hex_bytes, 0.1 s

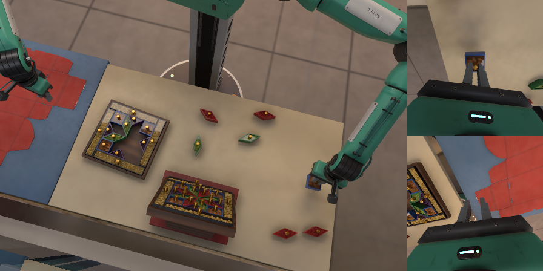R -513 986 486, 0 100 0, -91 0 42, 24. L 468 1053 207, 0 100 -1, -90 0 44, 11. Base. Camera 1139, 5 94 33, 100 -5 0

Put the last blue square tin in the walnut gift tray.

800800800800800800C898239247C8800800800FFF800800800
